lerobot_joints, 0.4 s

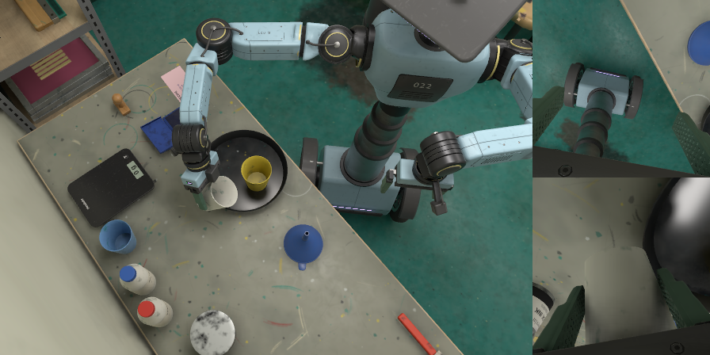R joints 52 90 -50 93 -79 70 -73, 426 -534 119, 37 20 -91, -90 31 -30, 70. L joints 120 3 -92 73 -61 98 -109, 420 -40 303, 0 0 -100, 0 -100 0, 110. Torso joints 297. Camera 811 -337 1298, -36 -4 -93, -12 99 0
{"right_j1.pos": 51.9, "right_j2.pos": 89.8, "right_j3.pos": -49.6, "right_j4.pos": 92.8, "right_j5.pos": -79.0, "right_j6.pos": 69.8, "right_j7.pos": -72.7, "right_grip.pos": 64, "left_j1.pos": 119.8, "left_j2.pos": 3.5, "left_j3.pos": -92.2, "left_j4.pos": 73.2, "left_j5.pos": -61.2, "left_j6.pos": 98.0, "left_j7.pos": -108.7, "left_grip.pos": 100, "t1.pos": 297.1}

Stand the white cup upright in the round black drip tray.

{"right_j1.pos": 47.8, "right_j2.pos": 101.7, "right_j3.pos": -59.9, "right_j4.pos": 91.1, "right_j5.pos": -47.1, "right_j6.pos": 66.5, "right_j7.pos": -92.3, "right_grip.pos": 62, "left_j1.pos": 119.8, "left_j2.pos": 3.4, "left_j3.pos": -92.2, "left_j4.pos": 73.2, "left_j5.pos": -61.2, "left_j6.pos": 98.0, "left_j7.pos": -108.8, "left_grip.pos": 100, "t1.pos": 297.1}
